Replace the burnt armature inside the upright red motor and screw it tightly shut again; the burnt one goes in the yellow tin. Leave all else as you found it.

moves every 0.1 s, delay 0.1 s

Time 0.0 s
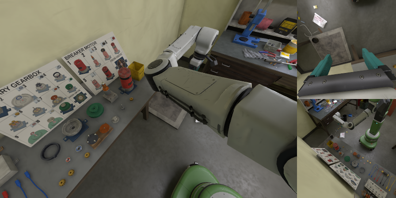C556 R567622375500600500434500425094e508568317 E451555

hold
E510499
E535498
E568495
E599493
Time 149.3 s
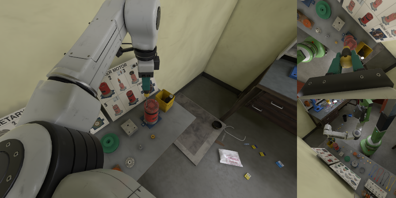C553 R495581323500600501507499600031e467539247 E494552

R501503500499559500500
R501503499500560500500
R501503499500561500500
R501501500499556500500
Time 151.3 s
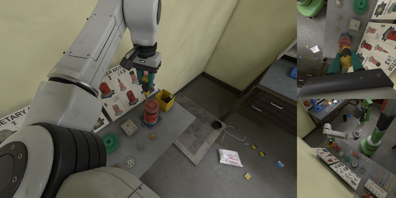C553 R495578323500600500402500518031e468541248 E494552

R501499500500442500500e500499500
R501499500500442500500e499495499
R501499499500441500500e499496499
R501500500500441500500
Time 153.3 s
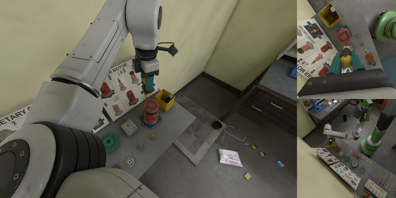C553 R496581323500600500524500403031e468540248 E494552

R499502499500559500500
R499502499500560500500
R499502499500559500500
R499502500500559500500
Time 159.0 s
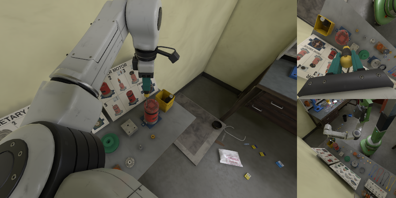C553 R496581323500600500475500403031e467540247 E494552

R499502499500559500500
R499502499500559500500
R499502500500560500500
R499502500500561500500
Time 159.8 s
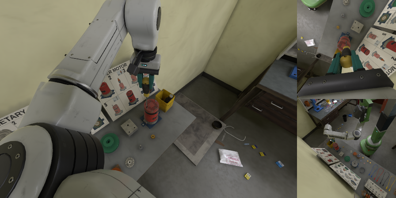C553 R495581323500600500408500539031e467540247 E494552

R500502501500559500500
R500502501500559499500
R500502500500560499500
R500502500500561500500
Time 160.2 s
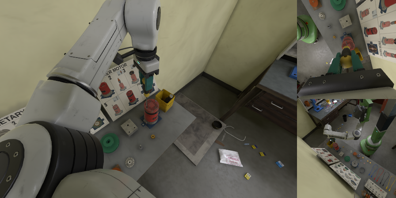C553 R495581323500600500470500595031e467539247 E494552

R501502500500561500500e501504501
R501502500499560500500
R501502500499560500500
R501503500499561500500
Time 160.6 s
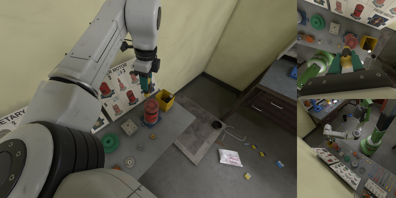C553 R495581323500600500544500590031e467540247 E494552

R501503500499562500500
R501502500499558500500
R500496499500537500500e501503501
R500491499500510500500e501503501
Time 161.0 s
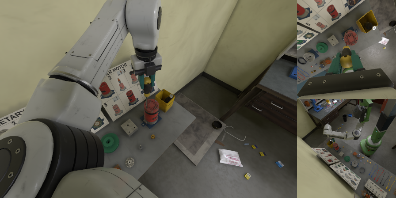C553 R495581324500600500596500527031e467539248 E494552

R500490499500478500500e501500502
R499493500500453500500e501500502
R499496500500443500500e501500502
R499499500500442500500e500500500
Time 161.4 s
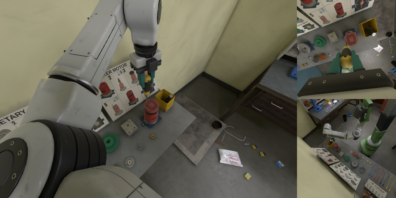C553 R495578323500600500578500563031e468540248 E494552

R500500499500442500500
R499499499500441500500e500500500
R500499499500440500500e500499500
R500499499500440500500e500499500
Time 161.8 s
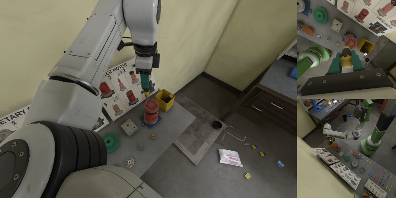C553 R495578323500600500492500600031e468540248 E494552

R500500499500440500500e499497499
R500500499500441500500
R500499498500441500500
R501499499500440500500e501506500
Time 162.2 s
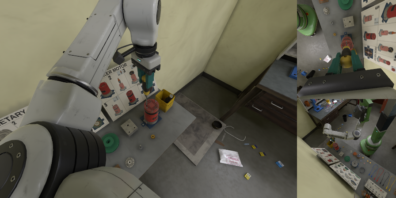C553 R495578323500600500419500559031e468541248 E494552

R501500499500439500500
R501500499499440500500e499496499
R501500500500441500500e498493498
R501498500500440500500
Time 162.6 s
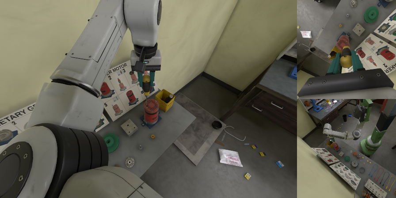C553 R495578323499600500403499476031e468540248 E494552

R502499500500440500500e500500500
R501500500500440500500e499497499
R500499500500440500500e499496499
R501499500500440500500
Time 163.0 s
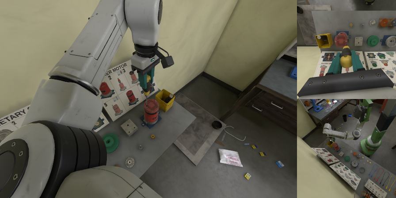C553 R495578323500600500447500415031e468540248 E494552

R501500501500440500500e500499500
R501500501501440500500e499498499
R500499500501452500500
R500499500500475500500
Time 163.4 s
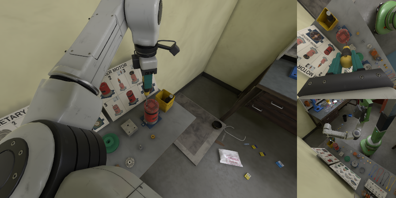C553 R496578323500600500536500407031e468540248 E494552

hold
R500499500500499500500
hold
hold
R500508500e498497497
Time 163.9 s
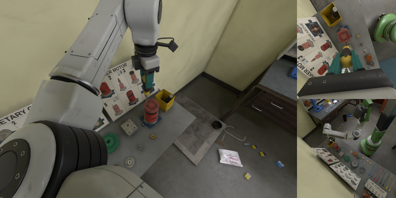C553 R496578323500600500542500409031e468540248 E494552

R500514500500504500500e498498497
R500510499500524500500e499501498
R500504499500547500500
R500503499500558500500
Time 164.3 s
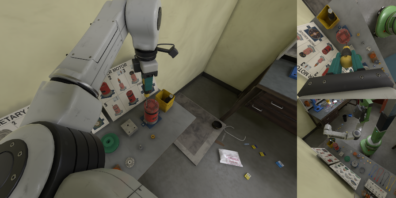C553 R496581323500600500509500400031e467540247 E494552

R500503499500559500500
R499503499500559500500
R499503499500559500500
R499503500500559500500
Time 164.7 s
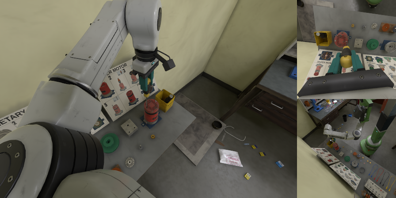C553 R495581323500600500439500421031e467540247 E494552

R499503500500559500500
R499503500500560500500
R499503500500561500500
R499503500500560500500e501507500
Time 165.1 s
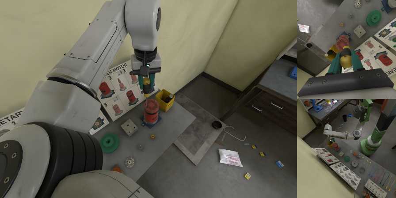C553 R495581323500600500400500506031e467539247 E494552

R500503500500559500500
R500503501500559500500
R500503501500559500500
R500503501500559500500
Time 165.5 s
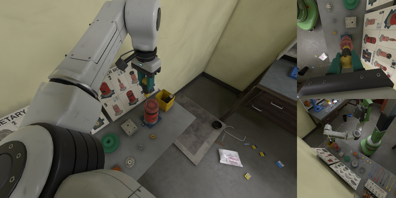C553 R495581323500600500439500579031e467540247 E494552

R500503500500559500500
R500503500500560500500
R501503500500561500500
R501503501499561500500e502506502
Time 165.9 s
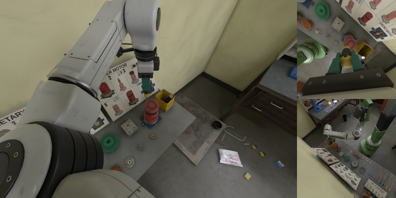C553 R495581323500600500510500599031e467539247 E494552

R501503501499562500500
R501503500500562500500
R501503499500562500500
R501500499500551500500
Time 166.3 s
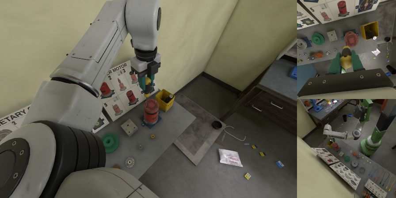C553 R495581324500600500584500554031e468540248 E494552

R500495500499527500500e501502501
R500490500500498500500e502503503
R500491500500468500500e501499502
R499495499500449500500e500497501
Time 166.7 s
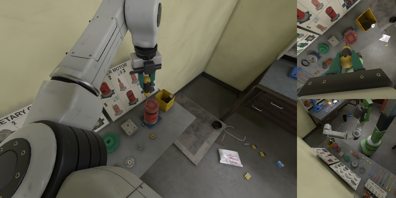C553 R495579324500600500594500533031e468540248 E494552

R499497499500441500500e500501500
R499499499500440500500e500500500
R500499499500440500500
R499499499500441500500e500501500
